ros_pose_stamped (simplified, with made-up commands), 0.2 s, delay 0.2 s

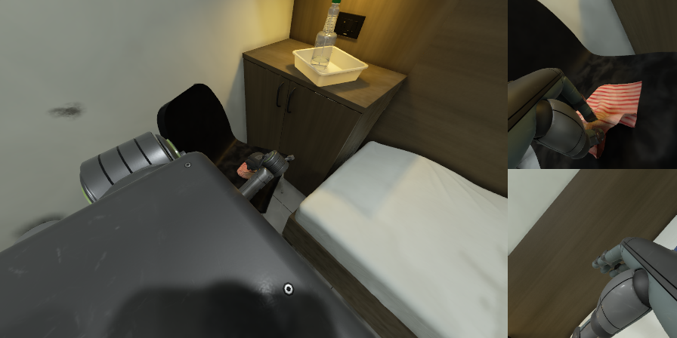R 669 -519 761, 65 76 -1, 75 -65 13, 114, tips 18 -13 147, 25 124 148, 5 125 149, -15 125 145, -33 123 122. L 460 431 514, 2 9 -100, -16 -98 -9, 0, tips 19 -44 147, 20 -61 148, 8 -54 75, -12 -51 67, -26 -50 60. Camera 102 55 1202, 40 46 -79, 76 -66 0
right_pose: {position: {x: 0.6690, y: -0.5186, z: 0.7607}, orientation: {x: -0.626, y: -0.337, z: -0.657, w: 0.252}}
right_gripper: {position: 0.1142}
right_thumb: {thumb_x: 0.0178, thumb_y: -0.0126, thumb_z: 0.1470}
right_index: {index_x: 0.0251, index_y: 0.1241, index_z: 0.1484}
right_middle: {middle_x: 0.0047, middle_y: 0.1246, middle_z: 0.1491}
right_ring: {ring_x: -0.0149, ring_y: 0.1251, ring_z: 0.1447}
right_little: {little_x: -0.0334, little_y: 0.1229, little_z: 0.1224}
left_pose: {position: {x: 0.4597, y: 0.4308, z: 0.5144}, orientation: {x: -0.996, y: 0.079, z: -0.005, w: 0.044}}
left_gripper: {position: 0.0000}
left_thumb: {thumb_x: 0.0185, thumb_y: -0.0437, thumb_z: 0.1468}
left_index: {index_x: 0.0203, index_y: -0.0608, index_z: 0.1475}
left_middle: {middle_x: 0.0080, middle_y: -0.0535, middle_z: 0.0749}
left_ring: {ring_x: -0.0124, ring_y: -0.0513, ring_z: 0.0668}
left_little: {little_x: -0.0261, little_y: -0.0498, little_z: 0.0605}

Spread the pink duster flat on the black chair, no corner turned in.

right_pose: {position: {x: 0.6690, y: -0.5184, z: 0.7605}, orientation: {x: -0.626, y: -0.338, z: -0.657, w: 0.251}}
left_pose: {position: {x: 0.5074, y: 0.4479, z: 0.6085}, orientation: {x: -0.955, y: 0.271, z: -0.035, w: 0.117}}
left_thumb: {thumb_x: 0.0215, thumb_y: -0.0738, thumb_z: 0.1337}
left_index: {index_x: 0.0253, index_y: -0.0340, index_z: 0.1334}
left_middle: {middle_x: 0.0079, middle_y: -0.0532, middle_z: 0.0756}
left_ring: {ring_x: -0.0127, ring_y: -0.0516, ring_z: 0.0668}
left_little: {little_x: -0.0255, little_y: -0.0497, little_z: 0.0604}
